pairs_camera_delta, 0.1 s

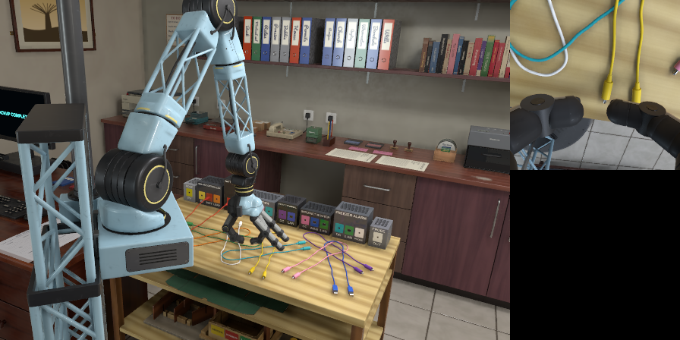R -26 243 1430, 5 96 29, 96 4 -28, 19, tips 0 -22 157, 30 125 157, 0 20 160, -30 122 159. Base. Camera 1565, 4 -95 -31

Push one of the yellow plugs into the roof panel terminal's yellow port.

position x=+9 y=+25 z=-17 rotation rx=-0.4 ry=+9.0 rz=+2.9 grip=-1 thumb thumb_x=+0 thumb_y=+0 thumb_z=+0 index index_x=+0 index_y=+0 index_z=+0 middle middle_x=+0 middle_y=+0 middle_z=+0 ring ring_x=+0 ring_y=+4 ring_z=-3
